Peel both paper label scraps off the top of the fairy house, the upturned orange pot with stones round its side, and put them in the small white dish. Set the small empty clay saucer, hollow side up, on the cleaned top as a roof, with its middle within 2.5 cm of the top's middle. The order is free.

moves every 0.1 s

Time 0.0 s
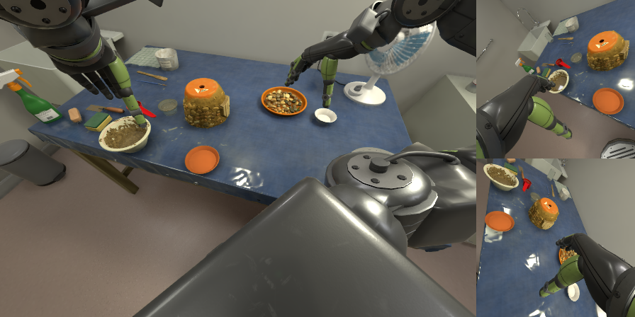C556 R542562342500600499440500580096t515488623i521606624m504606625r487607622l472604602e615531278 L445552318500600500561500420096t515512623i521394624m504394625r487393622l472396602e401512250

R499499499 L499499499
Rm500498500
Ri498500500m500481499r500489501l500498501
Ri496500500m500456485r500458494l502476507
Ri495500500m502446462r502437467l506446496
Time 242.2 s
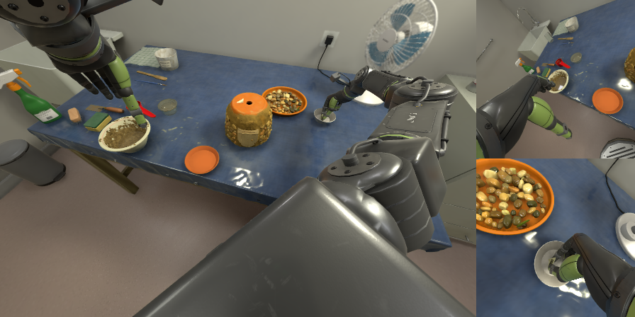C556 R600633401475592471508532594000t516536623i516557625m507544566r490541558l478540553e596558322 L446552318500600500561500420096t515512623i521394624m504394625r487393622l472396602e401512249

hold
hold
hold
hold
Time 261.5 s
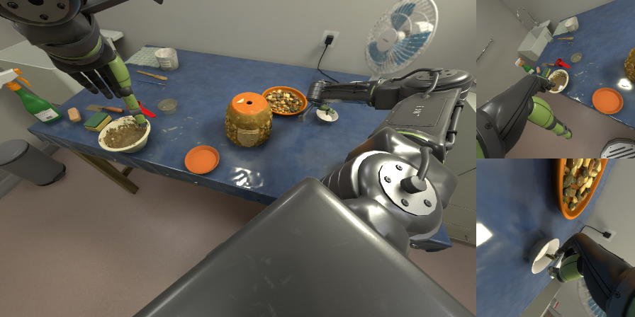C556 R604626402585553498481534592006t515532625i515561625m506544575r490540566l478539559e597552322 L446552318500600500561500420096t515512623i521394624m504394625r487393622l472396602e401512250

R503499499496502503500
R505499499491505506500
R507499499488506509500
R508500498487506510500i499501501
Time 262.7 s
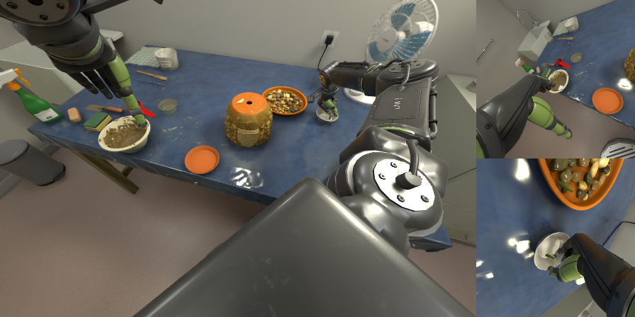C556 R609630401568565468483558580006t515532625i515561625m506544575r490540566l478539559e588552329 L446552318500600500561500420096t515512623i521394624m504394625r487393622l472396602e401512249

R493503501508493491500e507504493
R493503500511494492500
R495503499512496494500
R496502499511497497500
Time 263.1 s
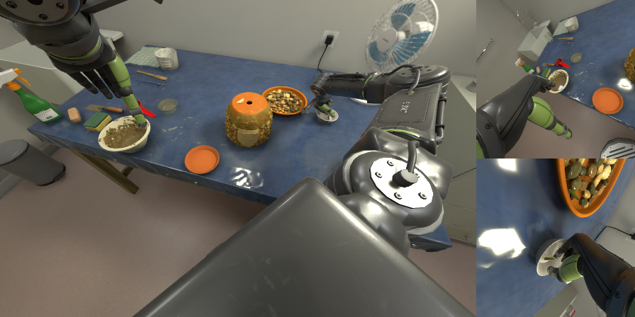C556 R607631402578560483482548586006t515532625i515561625m506544575r490540566l478539559e593553326 L446551318500600500561500420096t515512623i521394624m504394625r487393622l472396602e401512249

R497501499507498499500
hold
hold
hold
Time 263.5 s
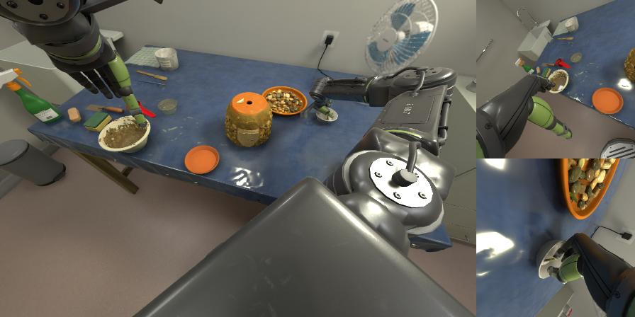C556 R606632402579561488481542589006t515532625i515561625m506544575r490540566l478539559e594553325 L446551318500600500561500420096t515512623i521394624m504394625r487393622l472396602e401512250

R500498499t500505498i500497499m500500499
R500498500501500500500t501510497i501493498m500500497r500500497l501500498
R499499501504500501500t501510497i501492498
R499500501508500502500t501510497i501492497m500500497r500500497l501500497
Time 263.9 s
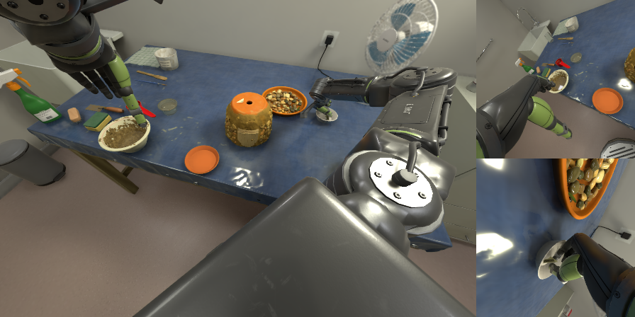C556 R606632403578561489481540590000t516540622i516555624m506544572r490540564l479539557e594553325 L446552318500600500561500420096t515512623i521394624m504394625r487393622l472396602e401512250

R499501500511500503500t500506498i501495498m500500497r500500497
R499501499511500504500t499491503i499507503m500500502r500500502l500500502
R499500498507500503500t500490503i499509503m500500502r500500502l500499502
Rt500489503i498508503m500500502l500500502
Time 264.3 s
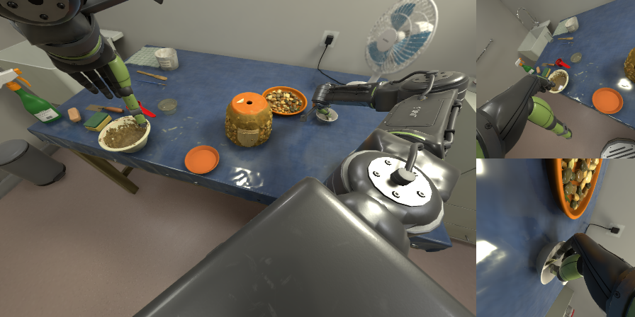C556 R606633404575566498480527594001t515535624i516559626m506544572r490540564l479539558e597553322 L446551318500600500561500420096t515512623i521394624m504394625r487393622l472396602e401512250

Rt500498501i499505501m500500502r500500502l500500502
Rt500501500i499501500
Rt500503499i500498499
Ri500497499
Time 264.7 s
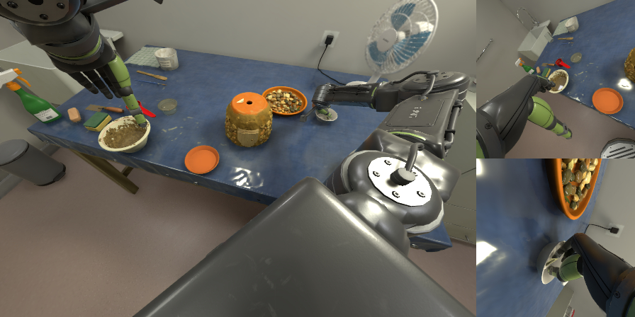C556 R605633404575566498480526594005t515533625i515562626m506544574r490540566l479539560e597553321 L446552318500600500561500420096t515512623i521394624m504394625r487393622l472396602e401512250

R501498499
R501498499501501500500i500499500
hold
R500499498500500500500
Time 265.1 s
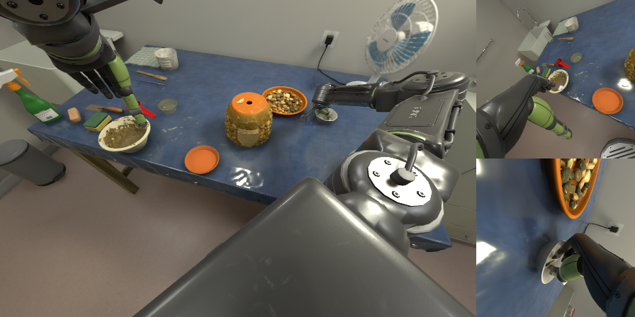C556 R606633404575566498480525595003t515534624i515560626m506544574r490540566l479539560e597553321 L446551318500600500561500420096t515512623i521394624m504394625r487393622l472396602e401512250

hold
hold
R500498499t500501500i500498500
R501498500502500501500t501503499i501495498m500500499
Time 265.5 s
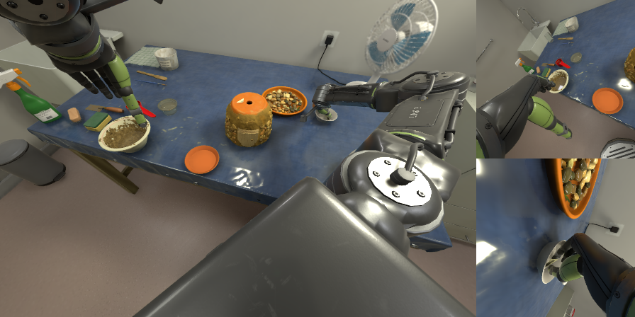C556 R606633404575566498480526595003t515534624i516560626m506544574r490540566l479539560e597553321 L446551318500600500561500420096t515512623i521394624m504394625r487393622l472396602e401512250

R501498501504500503500t500501500i500498499m500499500
R501499499505501505500
R501499498505501505500
R500498499t500504499i500496499m500500499r500500499l500500499
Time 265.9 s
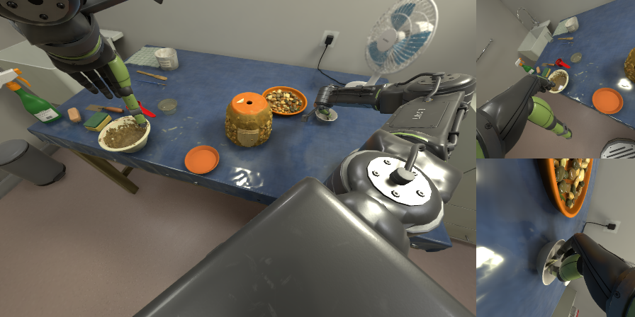C556 R606634404571570501480519596000t515535624i516557625m506543574r490540566l479539560e599553319 L446551318500600500561500420096t515512623i521394624m504394625r487393622l472396602e401512250

R500498499501500501500t500501500i500501500m500501500r499500500l501500500
Rt500504499i500498499m500500499r500500499l500500499
Rt501507498i501494498m500500497r500500497l500500498
R500498498501500500500i501495499l501500497
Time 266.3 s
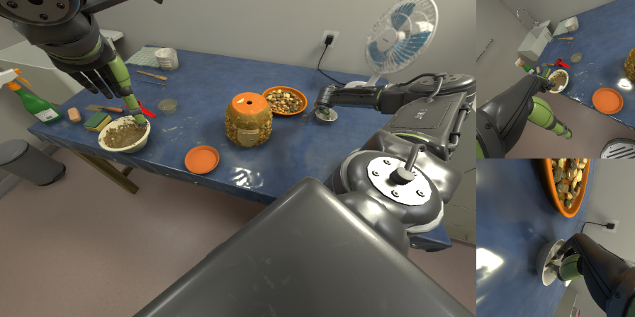C556 R606634404571571502480518596000t515539623i516555624m506544573r490540565l479539558e599553319 L446552318500600500561500420096t515512623i521394624m504394625r487393622l472396602e401512250

R500499498506500501500m500500497r500500497
R500500497511500502500t501503499m500500497r500500497l501501498
R500500497514500503500t501501500i500499500m500500497r500500497l500500498
R500500497513500503500t502500500i499500500m500500497r500501498l500501498
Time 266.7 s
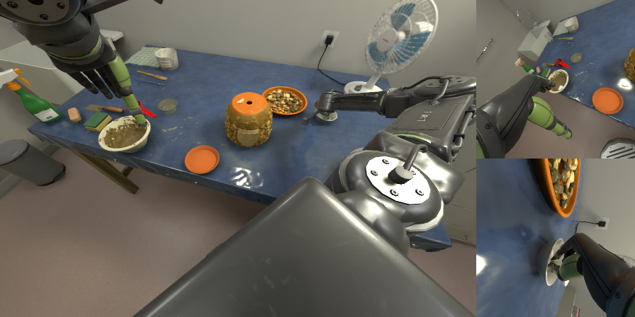C556 R606634404569572512480504598000t514539623i517555625m506544569r490540561l479540555e602553317 L446552318500600500561500420096t515512623i521394624m504394625r487393622l472396602e401512250

R500501498508500502500t502499500
Ri500501500m500500501r499501501l500500501
Rt503499501m500500502
Rm500500503r500500502l500500502
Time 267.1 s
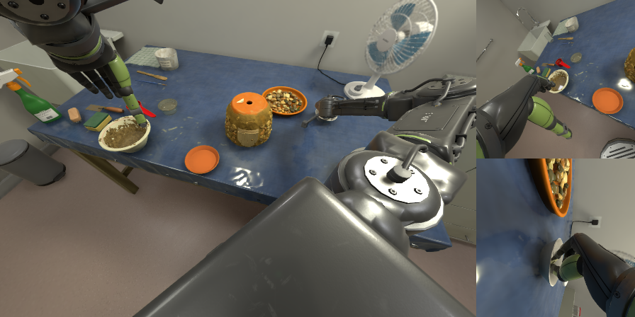C556 R606634404568572517480497598000t513538623i516556625m507544569r490541561l479540555e602553316 L446552318500600500561500420096t515512623i521394624m504394625r487393622l472396602e401512250

R500499499501499501500t502500500m500500501l500500501
R500500499505498502500t501501500m500500499r500500499l500500499
R500501499509496503500t500500499i500501500
R500501500509495503500t500498500i499502500
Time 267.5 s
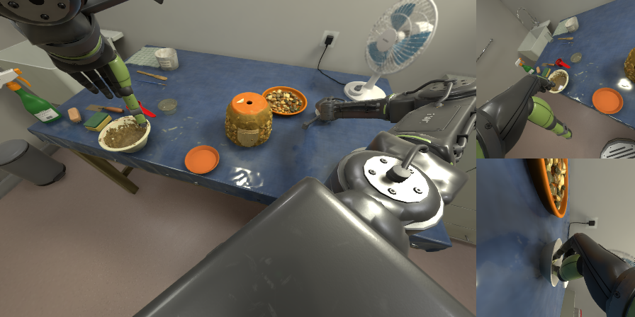C556 R606634405565572523477489597000t512537624i516558625m507544569r490541561l478540555e603553315 L446552318500600500561500420096t515512623i521394624m504394625r487393622l472396602e401512250

R499501501507495503500
Ri500501500
Rt503499500
Rt504499500
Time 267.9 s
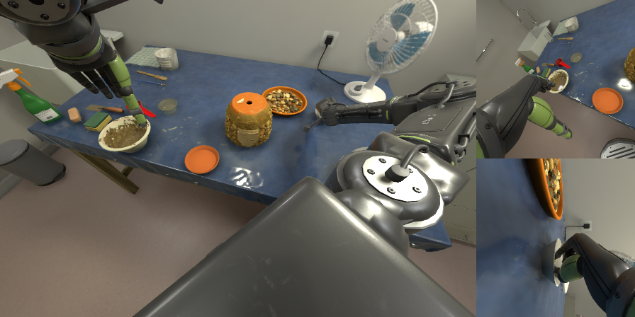C556 R606635406562572531473483595002t511535623i516559625m507544569r490541561l478540555e604553314 L446551318500600500561500420096t515512623i521394624m504394625r487393622l472396602e401512250

hold
R500499499501499500500t505495500i499505499r500500501l500500501
R500499500503497501500t506493501i499507500m500500502r500500502l500500502
R499500500504495501500t506492501i499508500m500499503r500500503l501499503
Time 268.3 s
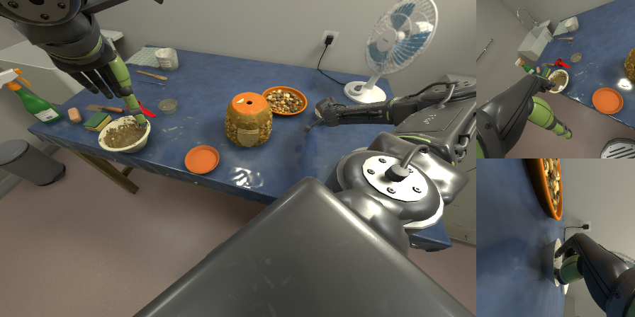C556 R605635406561572533471481594007t512532623i515563625m507544569r490541562l478540556e604553313 L446552318500600500561500420096t515512623i521394624m504394625r487393622l472396602e401512250

R499500500503493501500t507492501i500503500m500499503l501499503
R499501499502493501500t508493501m500500502r500500502l500500502
Ri500499500m500500502r500500502l500500502
R500502499500498501500t509495502
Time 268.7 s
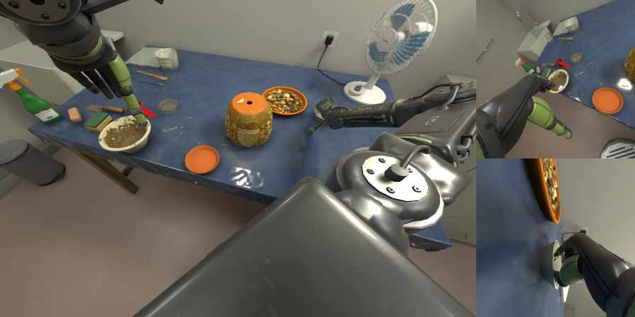C556 R605634407558571540464478591013t512527623i515567625m507543573r490540565l478539559e605553312 L446551318500600500561500420096t515512623i521394624m504394625r487393622l472396602e401512250

Rm499500502r500500501
Rt510496502
Rm500501501
R501499499t511496501e500498501
